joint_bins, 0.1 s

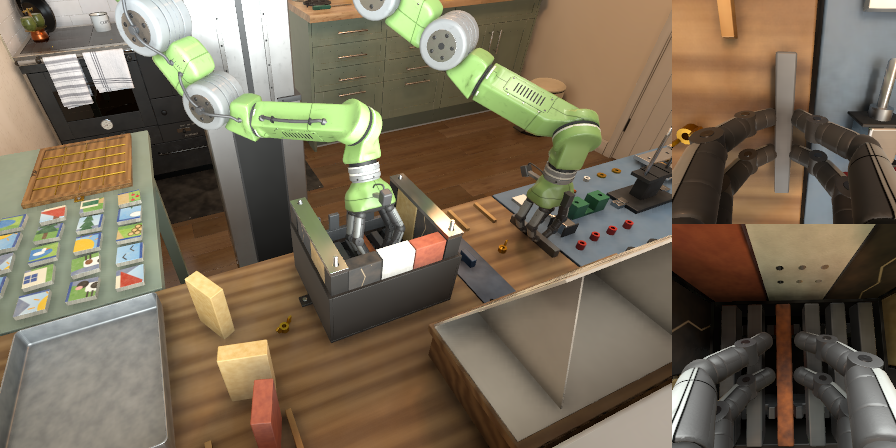R joints -46 3 20 72 132 91 -69, 489 103 86, 47 -1 -88, -1 -100 0, 19, tips 19 -17 146, 18 17 147, -18 17 146, -18 -17 146. L joints 35 37 14 20 156 84 29, 516 508 23, 0 0 -100, 2 100 0, 9, tips 18 12 145, 18 -13 145, -18 -13 145, -18 12 145. Torso joints 835. Base. Camera 979 -189 631, -71 29 -64, 39 92 -1

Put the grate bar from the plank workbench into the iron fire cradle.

128 128 128 128 128 128 128 36 128 129 128 128 128 129 128 126 128 128 130 128 128 128 128 128 128 128 128 0 128 128 128 128 128 128 128 128 128 128 128 128 128 128 128 128
